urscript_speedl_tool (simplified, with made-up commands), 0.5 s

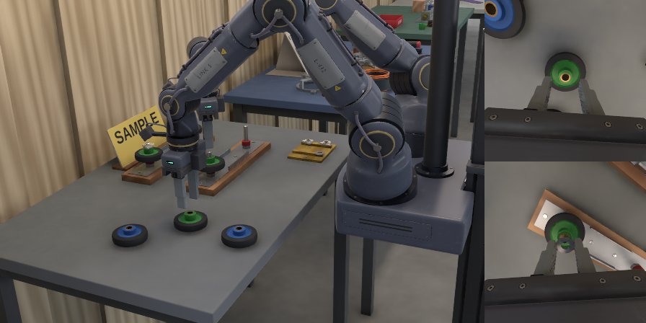R -108 543 1473, 0 100 0, -17 0 99, 26. L -144 589 1244, 0 100 1, 44 -1 90, 40. Base. Camera 657, -2 38 93, 100 4 0

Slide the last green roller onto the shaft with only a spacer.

right: speedl(in_tool([0.003, -0.001, 0.029, -0.01, 0.00, 0.00]), a=5)
right: rq_move(255)
left: speedl(in_tool([-0.003, 0.002, 0.052, 0.02, -0.01, -0.02]), a=5)
left: rq_move(163)
set_base([0.000, 0.000, 0.000])
